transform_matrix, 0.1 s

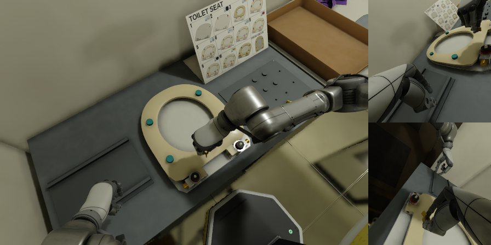R 436 73 99, 2 2 -100, 20 98 2, 5, tips 16 34 135, 18 62 136, 7 49 67, -11 47 61. L 463 384 105, 0 0 -100, -87 50 0, 5, tips 16 -35 135, 17 -65 135, 7 -47 81, -11 -43 71. Base. Camera 295 226 711, 40 -22 -89, -56 -83 -4
right matrix: -0.980 0.196 0.015 0.436 0.196 0.980 0.016 0.073 -0.012 0.019 -1.000 0.099; gripper: 0.005; thumb: 0.016 0.034 0.135; index: 0.018 0.062 0.136; middle: 0.007 0.049 0.067; ring: -0.011 0.047 0.061
left matrix: -0.502 -0.865 -0.003 0.463 -0.865 0.502 0.000 0.384 0.002 0.002 -1.000 0.105; gripper: 0.005; thumb: 0.016 -0.035 0.135; index: 0.017 -0.065 0.135; middle: 0.007 -0.047 0.081; ring: -0.011 -0.043 0.071
base: 0.000 0.000 0.000

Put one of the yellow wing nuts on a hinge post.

right matrix: -1.000 0.020 0.011 0.416 0.021 0.999 0.027 0.123 -0.010 0.027 -1.000 0.097; gripper: 0.000; thumb: 0.018 0.052 0.129; index: 0.020 0.046 0.130; middle: 0.007 0.049 0.068
left matrix: -0.502 -0.865 -0.002 0.463 -0.865 0.502 0.000 0.385 0.001 0.002 -1.000 0.105; index: 0.017 -0.066 0.135; ring: -0.011 -0.043 0.072
